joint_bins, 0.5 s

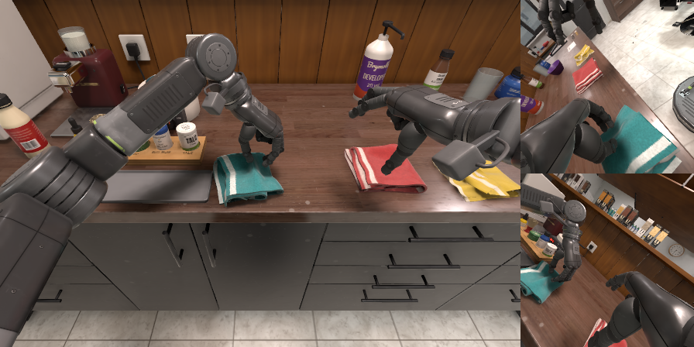R joints 135 72 -113 136 57 -47 61, 457 -190 1086, 44 18 -88, 81 33 48, 94, tips 15 -7 124, 24 101 125, 7 101 125, -10 41 66, -21 39 60. L joints 85 14 -60 71 89 -89 -36, 536 2 976, 0 13 -99, 0 99 13, 19, tips 15 -30 124, 24 -63 126, 6 -64 125, -10 -40 64, -21 -39 58. Torso joints 240. Base. Head 0 39. Camera 122 -2 1332, 72 0 -70, 0 -100 0

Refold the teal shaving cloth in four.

128 128 128 128 128 128 128 248 128 128 128 128 128 128 128 128 128 128 128 128 128 128 128 136 116 122 118 123 122 131 122 128 137 128 128 119 128 128 120 128 128 128 129 128 128 129 128 128 128 128 128 128
